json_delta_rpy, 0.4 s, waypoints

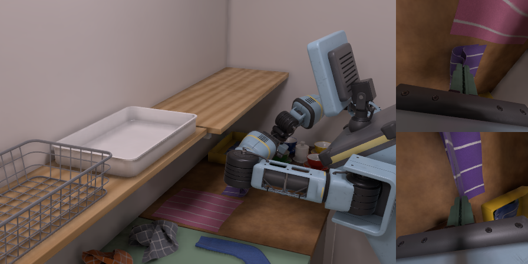R 556 -212 50, 41 14 -90, 90 9 43, 2. L 541 -15 51, 44 -16 -88, 90 9 43, 2. Base. Camera -142 1552 842, 47 -82 -33, -87 -49 0

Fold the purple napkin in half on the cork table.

{"right": {"position": {"x": -16.6, "y": -2.1, "z": -11.8}, "rotation": {"roll": -0.7, "pitch": 5.6, "yaw": 0.0}, "grip": 0.15}, "left": {"position": {"x": -16.4, "y": -2.1, "z": -13.0}, "rotation": {"roll": -0.6, "pitch": 5.2, "yaw": 0.0}, "grip": 0.15}, "base": {"forward": -0.1, "left": -0.3, "turn_left": 0.0}}
